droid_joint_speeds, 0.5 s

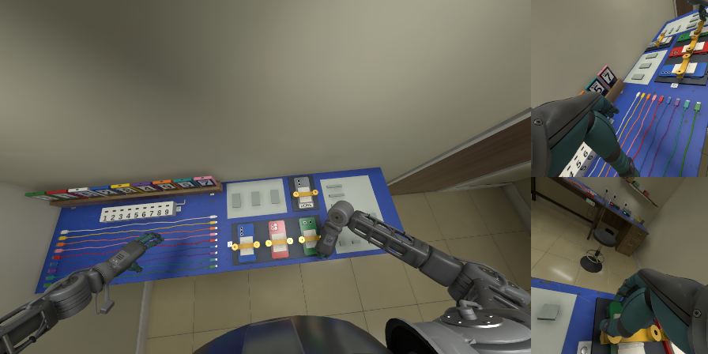R joints -7 53 -40 110 70 -85 -117, 181 -254 44, -1 0 -100, -89 46 1, 39, tips 28 18 125, 24 71 125, 6 72 125, -10 40 66. L joints 40 106 -100 125 -7 2 66, 252 412 155, 0 0 -100, -82 57 0, 96, tips 15 12 123, 21 -106 124, 4 -106 125, -13 -107 122. Torso joints 583. Base. Head -9 69. Camera 215 -9 863, 36 -6 -93, -15 -99 0

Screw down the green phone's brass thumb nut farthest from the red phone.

[0.09, -0.05, 0.00, -0.09, 0.03, -0.06, -0.04, 0.74, -0.010, 0.004, -0.002, 0.000, 0.000, 0.000, 0.000, 0.000, 0.000, 0.000, 0.000, 0.000, -0.01, 0.00, 0.01, 0.00, 0.00, 0.00, 0.00, 0.00, 0.000, 0.000, 0.000, 0.000, 0.000, 0.000, 0.000, 0.000, 0.000, 0.000, 0.000, 0.000, 0.000, 0.000, 0.000, 0.000, 0.00, 0.00]
